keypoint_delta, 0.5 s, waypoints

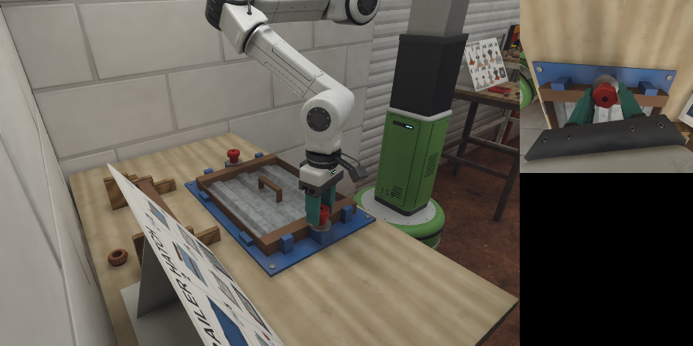R 115 420 585, 0 100 -1, -67 0 -74, 44. Base. Camera 493, -2 48 88, 100 4 0

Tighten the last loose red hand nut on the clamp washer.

R500499500472500465528501534 B500500500
